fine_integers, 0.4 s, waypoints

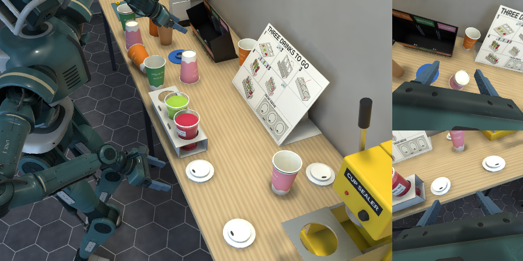R 434 -282 974, 74 21 -64, 28 -96 1, 85. L 433 402 1102, 70 32 -64, 42 -91 1, 84. Base. Camera 578 -1022 1927, -4 70 -71, 100 5 0
43356,-28198,97352,-27159,-3951,-12767,8523,43275,40233,110201,-26328,-5820,-12393,8404,0,0,0

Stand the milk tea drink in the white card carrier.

43369,-28151,97355,-27155,-3965,-12763,8523,43270,40234,110181,-26329,-5819,-12390,8404,-896,-1986,295
